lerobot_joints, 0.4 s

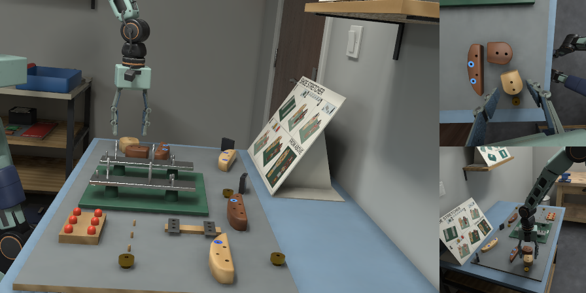R joints -38 40 -17 113 23 30 60, 437 184 878, 0 1 -100, -81 -58 0, 70. Torso joints 414. Base. Camera 1092 -1145 1229, -26 93 -25, 95 30 10
{"j1.pos": -38.4, "j2.pos": 39.7, "j3.pos": -17.3, "j4.pos": 113.3, "j5.pos": 22.7, "j6.pos": 30.1, "j7.pos": 59.5, "grip.pos": 51, "t1.pos": 413.7, "forward.pos": 0.0, "left.pos": 0.0, "turn_left.pos": 0.0}

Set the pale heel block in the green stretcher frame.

{"j1.pos": -36.5, "j2.pos": 43.0, "j3.pos": -15.0, "j4.pos": 112.7, "j5.pos": 23.4, "j6.pos": 27.1, "j7.pos": 57.0, "grip.pos": 47, "t1.pos": 413.8, "forward.pos": 0.0, "left.pos": 0.0, "turn_left.pos": 0.0}
